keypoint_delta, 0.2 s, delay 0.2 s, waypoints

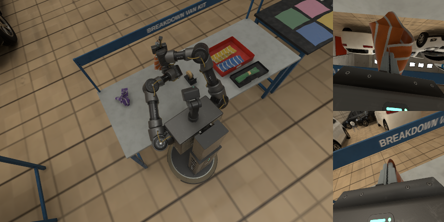R -160 958 1066, -24 34 91, 97 0 25, 2. L -128 1168 1032, -43 37 82, -90 -13 -41, 2. Base. Camera 1407, -8 89 45, 100 9 0

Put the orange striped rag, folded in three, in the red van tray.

R502495500495503498504505499 L493498493507499505500498501 B500500499
